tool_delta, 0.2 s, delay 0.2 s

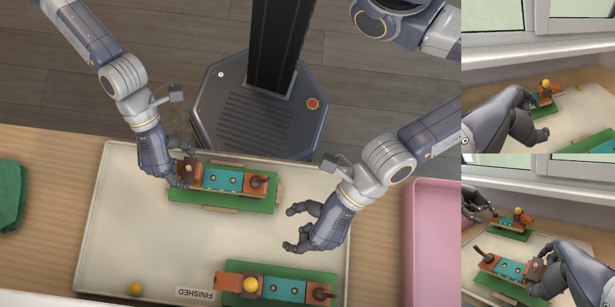R -87 897 238, 52 85 -6, -14 1 -99, 37, tips 15 12 124, 15 84 126, 7 45 63, -10 43 56, -22 41 51. L 119 864 108, -58 81 8, 13 0 99, 30, tips 15 -16 124, 15 -79 126, 7 -43 74, -10 -40 66, -21 -39 60. Base. Camera 1053, 0 96 29, 100 0 0

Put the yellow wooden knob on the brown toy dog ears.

R501500495500500500506t500495500i500503500m500499510r500498508l500498505 L500500500500500500501t500500500i500500499m500500500r500500500l500500500 B500500500
